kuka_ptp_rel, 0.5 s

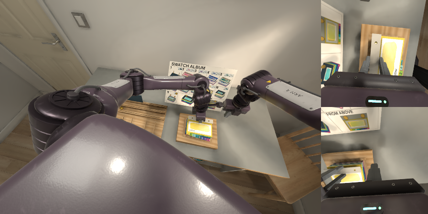R joints 92 1 -126 54 -61 21 121, 595 -58 153, 1 0 -100, 45 -89 0, 0. L joints 53 27 -70 82 -70 -27 67, 507 48 109, 12 -23 -97, -89 -45 0, 26. Torso joints 856. Base. Head 39 58. Camera 112 44 752, 41 33 -85, 62 -78 0

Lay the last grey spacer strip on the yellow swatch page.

L: PTP_REL {A1 -0.45, A2 -0.23, A3 -0.34, A4 -0.72, A5 0.98, A6 -0.13, A7 -0.82}
L: GRIP(0.0)
